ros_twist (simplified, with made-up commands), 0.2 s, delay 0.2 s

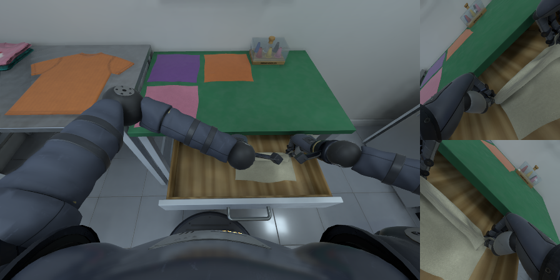R 420 -328 696, 2 0 -100, 98 19 2, 0, tips 14 40 124, 21 50 125, 4 49 126, -12 47 122, -28 49 109. L 409 -111 711, 2 0 -100, -99 16 -2, 0, tips 15 -47 122, 23 -53 127, 5 -42 123, -13 -47 121, -28 -49 110. Base. Head 0 57. Camera 120 0 1266, 54 0 -84, 0 -100 0

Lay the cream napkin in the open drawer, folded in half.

right_twist: {linear: {x: -0.019, y: 0.000, z: -0.027}, angular: {x: 0.00, y: 0.03, z: 0.00}}
right_gripper: {position: 0.000}
right_thumb: {thumb_x: 0.000, thumb_y: 0.000, thumb_z: 0.000}
right_index: {index_x: 0.000, index_y: 0.000, index_z: 0.000}
right_middle: {middle_x: 0.000, middle_y: 0.000, middle_z: 0.000}
right_ring: {ring_x: 0.000, ring_y: 0.000, ring_z: 0.000}
right_little: {little_x: 0.000, little_y: 0.000, little_z: 0.000}
left_twist: {linear: {x: -0.030, y: -0.002, z: -0.049}, angular: {x: 0.00, y: 0.03, z: 0.00}}
left_gripper: {position: 0.000}
left_thumb: {thumb_x: 0.000, thumb_y: 0.000, thumb_z: 0.000}
left_index: {index_x: 0.000, index_y: 0.000, index_z: 0.000}
left_middle: {middle_x: 0.000, middle_y: 0.000, middle_z: 0.000}
left_ring: {ring_x: 0.000, ring_y: 0.000, ring_z: 0.000}
left_little: {little_x: 0.000, little_y: 0.000, little_z: 0.000}
cmd_vel: {linear: {x: 0.000, y: 0.000}, angular: {z: 0.00}}
head: {pan: 0.00, tilt: 0.00}
